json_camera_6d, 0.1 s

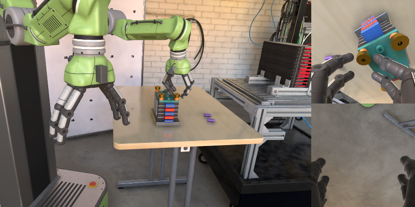R -134 46 493, -5 94 33, 74 -19 65, 126, tips 18 -74 147, 18 74 147, -18 74 147, -18 -74 147. L 92 -48 940, 6 82 56, -91 -19 37, 33, tips 19 24 147, 18 -24 147, -18 -24 147, -18 24 147. Base. Camera 1099, 5 -94 -33
{"right": {"position": [-0.134, 0.046, 0.493], "rotation": [-0.676, -0.279, 0.682, 0.735, -0.188, 0.651], "gripper": 0.126, "thumb": [0.018, -0.074, 0.147], "index": [0.018, 0.074, 0.147], "middle": [-0.018, 0.074, 0.147], "ring": [-0.018, -0.074, 0.147]}, "left": {"position": [0.092, -0.048, 0.940], "rotation": [-0.415, 0.534, -0.737, -0.908, -0.187, 0.375], "gripper": 0.033, "thumb": [0.019, 0.024, 0.147], "index": [0.018, -0.024, 0.147], "middle": [-0.018, -0.024, 0.147], "ring": [-0.018, 0.024, 0.147]}, "base": [0.000, 0.000, 0.000]}

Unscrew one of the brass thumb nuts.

{"right": {"position": [-0.134, 0.046, 0.493], "rotation": [-0.676, -0.279, 0.683, 0.735, -0.188, 0.651], "gripper": 0.126, "thumb": [0.018, -0.074, 0.147], "index": [0.018, 0.074, 0.147], "middle": [-0.018, 0.074, 0.147], "ring": [-0.018, -0.074, 0.147]}, "left": {"position": [0.099, -0.045, 0.936], "rotation": [-0.812, 0.407, -0.418, -0.553, -0.308, 0.774], "gripper": 0.033, "thumb": [0.019, 0.025, 0.147], "index": [0.018, -0.025, 0.147], "middle": [-0.018, -0.024, 0.147], "ring": [-0.018, 0.024, 0.147]}, "base": [0.000, 0.000, 0.000]}
